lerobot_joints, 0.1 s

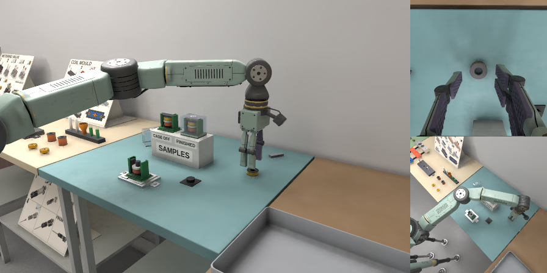R joints 2 101 95 59 77 91 30, 784 -343 51, -1 0 -100, -100 0 1, 56. Torso joints 614. Base. Camera 33 -707 397, 77 55 -32, 58 -81 0
{"j1.pos": 1.8, "j2.pos": 101.4, "j3.pos": 95.2, "j4.pos": 59.1, "j5.pos": 77.3, "j6.pos": 91.5, "j7.pos": 29.5, "grip.pos": 47, "t1.pos": 614.2, "forward.pos": 0.0, "left.pos": 0.0, "turn_left.pos": 0.0}

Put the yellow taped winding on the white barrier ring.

{"j1.pos": 1.5, "j2.pos": 101.1, "j3.pos": 95.3, "j4.pos": 59.7, "j5.pos": 77.7, "j6.pos": 90.8, "j7.pos": 29.3, "grip.pos": 47, "t1.pos": 614.2, "forward.pos": 0.0, "left.pos": 0.0, "turn_left.pos": 0.0}
